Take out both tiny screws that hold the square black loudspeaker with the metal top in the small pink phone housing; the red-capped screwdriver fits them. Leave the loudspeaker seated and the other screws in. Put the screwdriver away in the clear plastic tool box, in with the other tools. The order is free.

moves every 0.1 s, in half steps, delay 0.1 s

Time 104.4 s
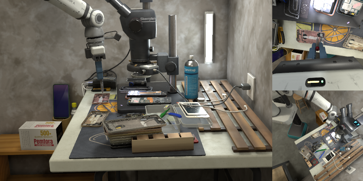C516 R459590620507600500504499400010e397492560

R501498502507614500500
R501500502507612500500
R501500502507612500500
R501498502507614500500
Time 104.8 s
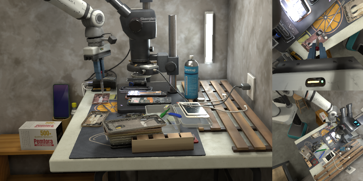C516 R459590621507600500437504422010e397493560

R503498501507614500500
R502500499507614500500
R502500499507614500500
R502498499507606500500
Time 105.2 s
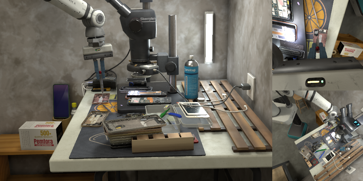C516 R459591621507600500400507503010e397493560

R502498499504568499500
hold
R500500500500504500500
hold
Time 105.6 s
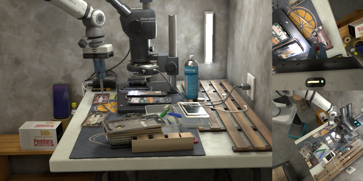C516 R460590621507600500410506542010e397493560

hold
R500508500
R500516500500494500500
R500514500497456499500
R497504499494414499500
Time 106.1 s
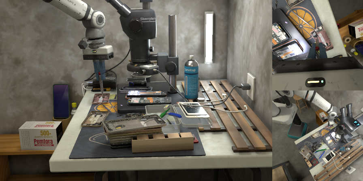C516 R460592621507600500408506538010e397494560

R498504501493390500500
R499504498493386500500
R499504498493386500500
R499504498493386500500
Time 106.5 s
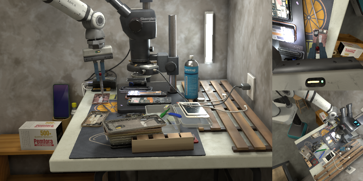C516 R459592621507600500407506463010e397494560

R499504498493384500500
R499504498493384500500
R499504498493386500500
R500504500493386500500
